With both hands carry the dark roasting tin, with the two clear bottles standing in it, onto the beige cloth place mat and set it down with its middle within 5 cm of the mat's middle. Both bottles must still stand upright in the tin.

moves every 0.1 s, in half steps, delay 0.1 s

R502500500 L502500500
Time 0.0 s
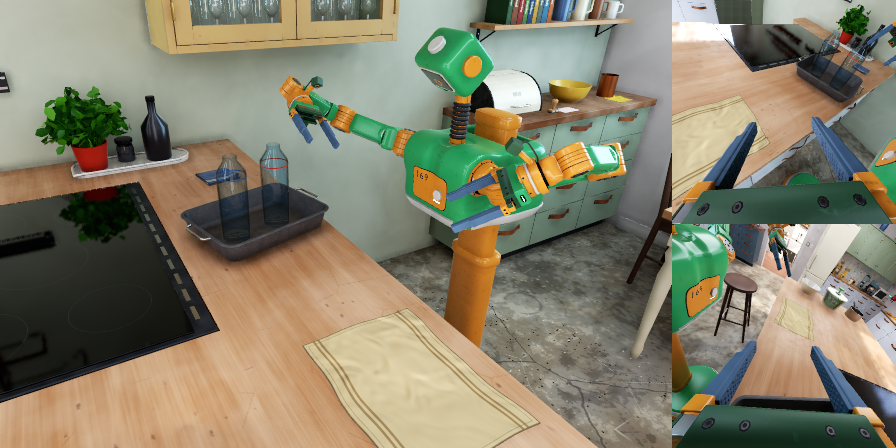C527 R495595554541542419424466444080e510597620 L559602467420555522507473596080e643582488

R503500507500502500500 L496506501502502500500
R505502515500506498500 L488516499505504503500
R505504532501512494500 L470534497509506506500
R503506548500518492500 L451554497514508509500
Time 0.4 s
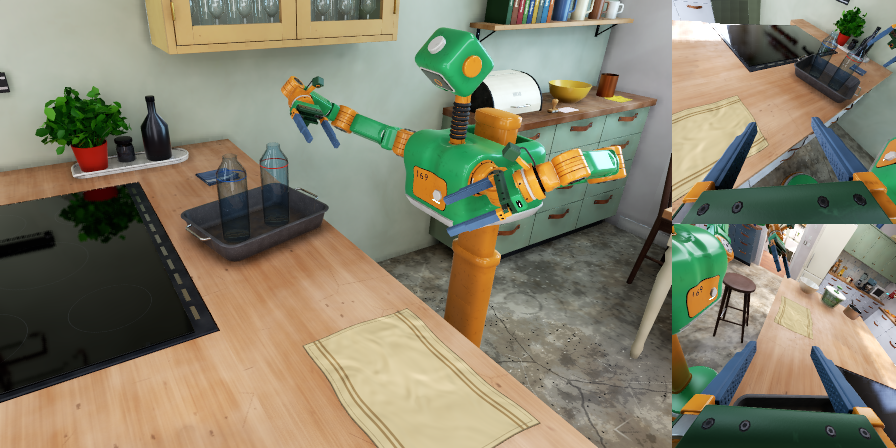C527 R495595556539541418422467447080e511598622 L557604466419553525510470595080e642583486

R498510561500522490500 L438564500518510510500
R495516569501526488500 L431566507518510510500
R487522573501530486500 L427564514515508507500
R483526576501532486500 L427558524513506505500
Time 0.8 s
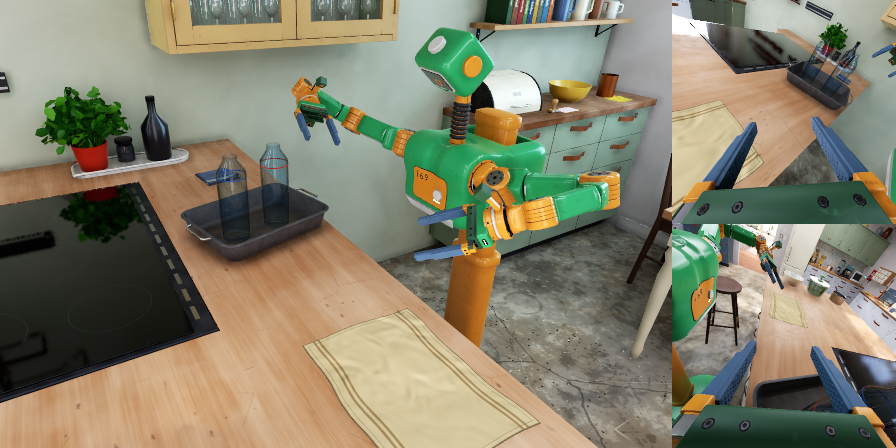C527 R494598570526539411411474463080e519601632 L542618467418543538520459589080e635591473

R474530576503532486500 L427552533511504505500
R467534573503532486495 L430542539510500502497
R462538567503532486500 L432536546507498497500
R459540564503532486494 L433530552503496497497
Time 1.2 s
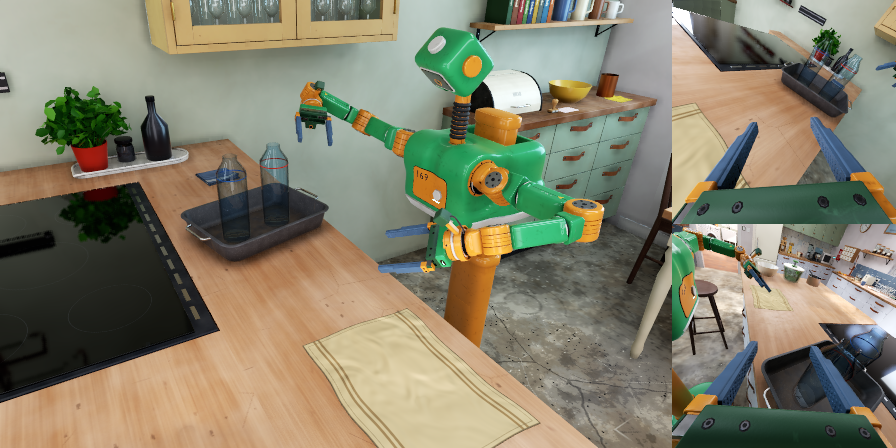C527 R488604586507537408402485486075e528605639 L526629475419538545524452584077e625603464

R454542559503532486500 L434522557501492494500
R450544556504534484496 L434516563502490492500
R448546550503534486500 L435512567500488492500
R447546545503534486497 L437508572498484489496
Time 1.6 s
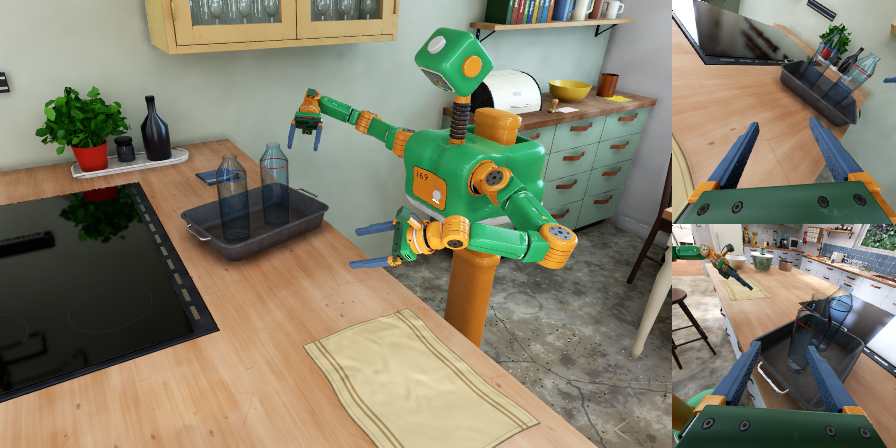C527 R477613598489539408401496510067e530606641 L511634488419542541517450585074e612616460

R446546541503534486500 L438504574499482487500
R445546535503534486500 L440502575499480487500
R445546524503534486500 L440502575497478487500
R447546519503534486497 L440500576497474485500
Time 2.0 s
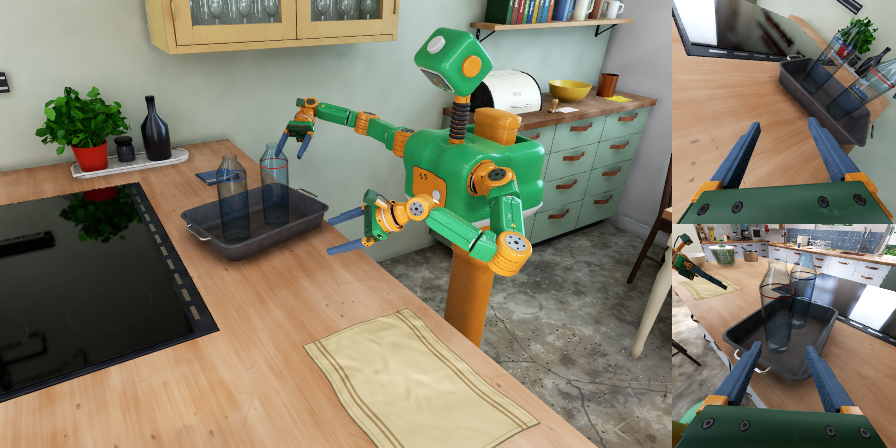C527 R464624606471542414406506534064e529606640 L497635504419550529501450587070e591622461

R450542513503534486500 L440500575500472484500
R453540508503532488500 L440502573500470484497
R457536500501530488500 L445506570500470484500
R461532493501530488500 L448506566502470484500
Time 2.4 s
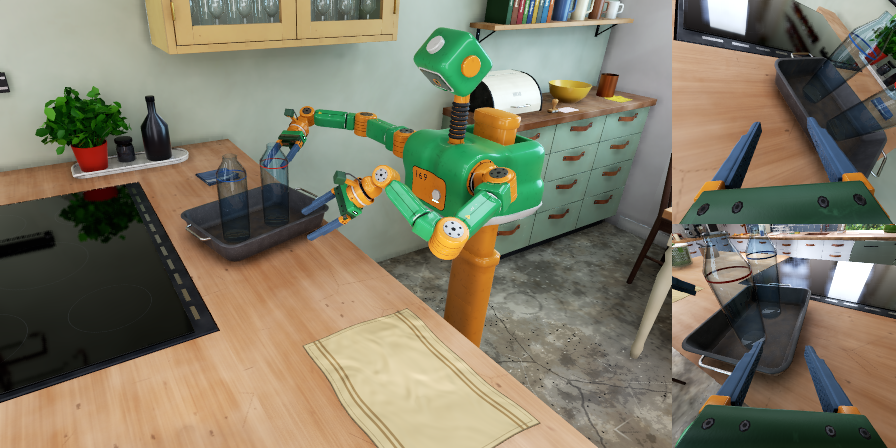C527 R453633608456547423418515556061e529606640 L483636520422561512476453585067e564621475

R470526489502526490500 L455506555503474486500
R478522487502522492500 L464508543503478488500
R487512487501514496500 L477506530504484493500
R494506490500508498500 L488502516503488497500
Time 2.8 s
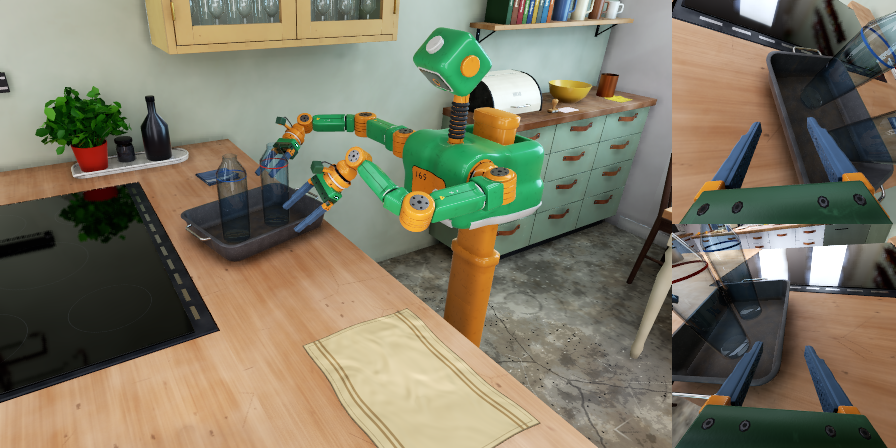C527 R446639606447551432431520569061e529606640 L473638531428570500456455578067e549615495

R499502494500506498500 L494500507500494498500
L500500502
hold
hold
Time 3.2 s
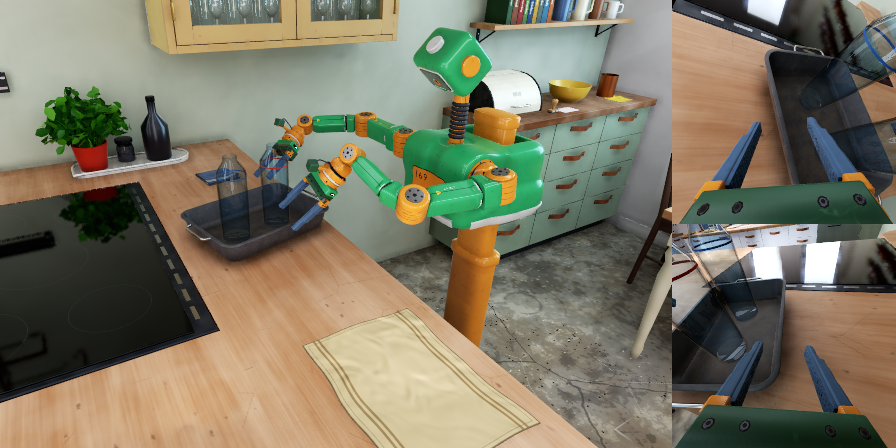C527 R445640606445552434433521572061e529606640 L471639533429571497453456576067e547613500

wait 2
R505496497 L504498499
R507496497 L507498497
R507498497
hold
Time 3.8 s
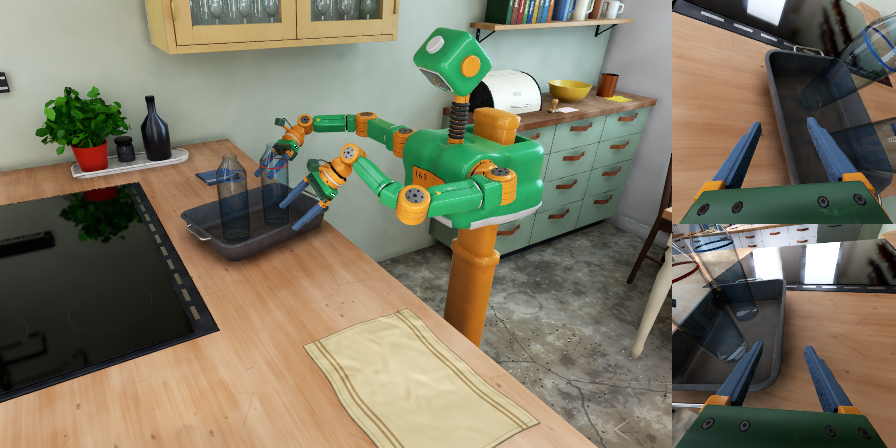C527 R445639605445552434433521572061e529606640 L471638533429571497453456576067e548613500

L502500498
hold
R500504492 L498506500
R494514482500500500496 L490516498500500500497e499496506
R487524468 L479530495e500500508
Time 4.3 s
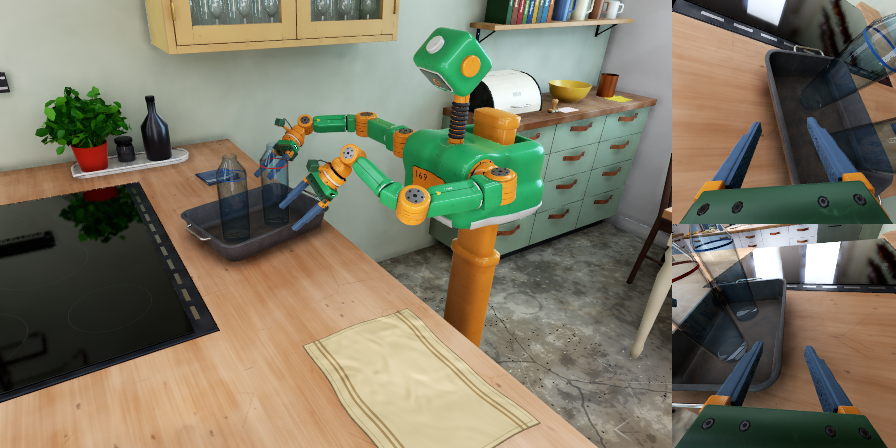C527 R445640605445552434433521572061e529606640 L471639533429571497453455576067e548613500

R479532456500500500489 L469542493502500500489e496504518
R477536456 L469546493e497510522
R477536464502500502494 L472542496500500502495e496506526
R485528474 L482532498e497506524
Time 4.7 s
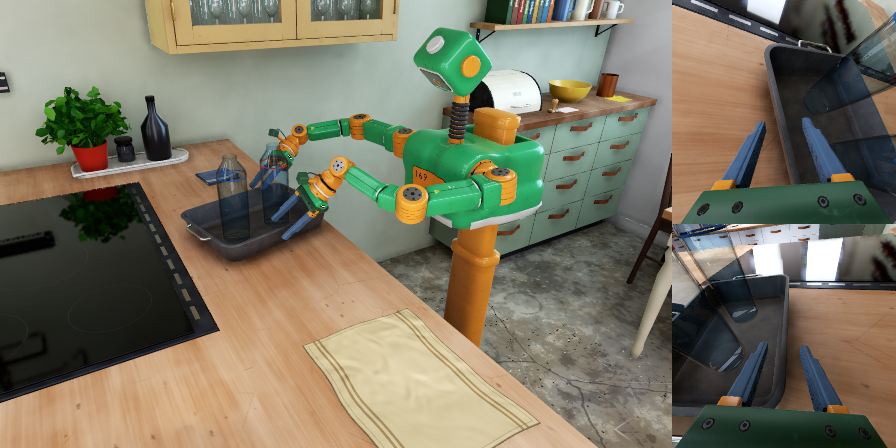C527 R440647596446552434433521571047e524608637 L464647532430571498452455576053e547614503

R493518484500500500500 L492520500e498502518
R498508491 L498510500
R501502496
hold
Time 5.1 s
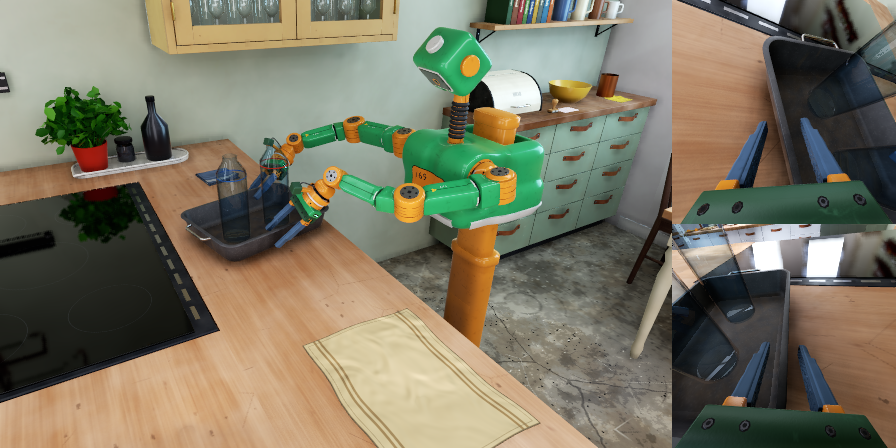C527 R437652593446551434433521571041e520609634 L460653532429571497453455576048e547615506

R504498499500500500460 L505500497500500500460
L504500499500500500460
L504500499500500500460
L505500497500500500479
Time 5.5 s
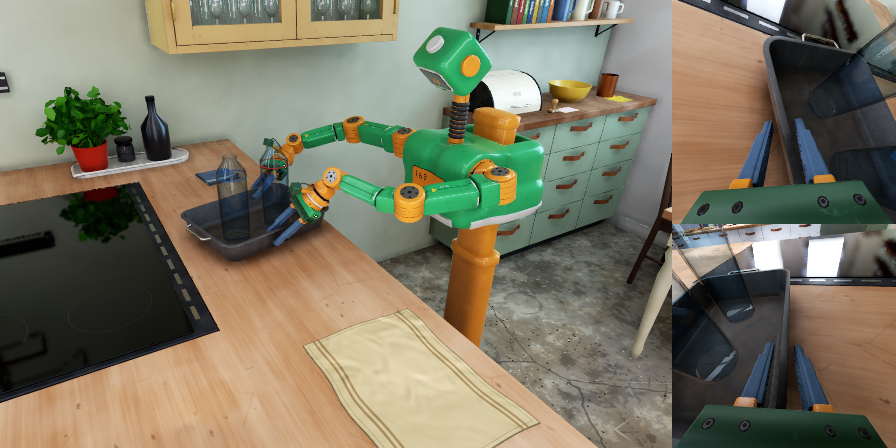C527 R437652593446552434433521571018e520609634 L460653532429570497453455576022e547615506

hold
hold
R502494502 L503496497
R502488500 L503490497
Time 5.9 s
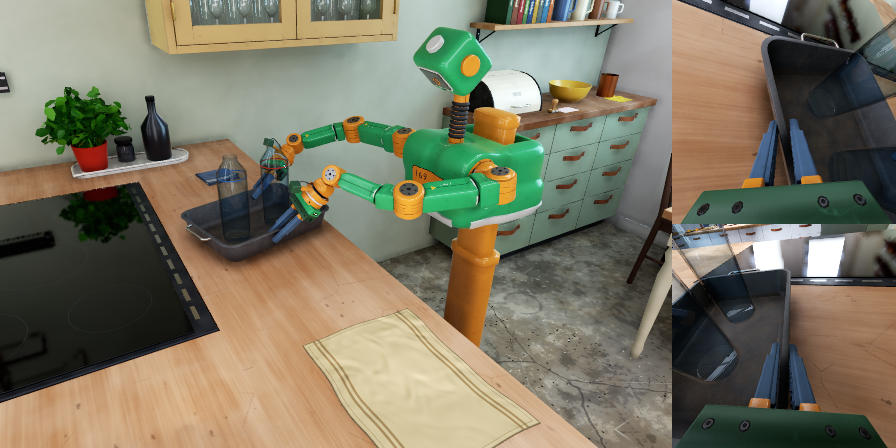C527 R437652592446552433433521571012e520609634 L460653532430572496451457576016e546614508

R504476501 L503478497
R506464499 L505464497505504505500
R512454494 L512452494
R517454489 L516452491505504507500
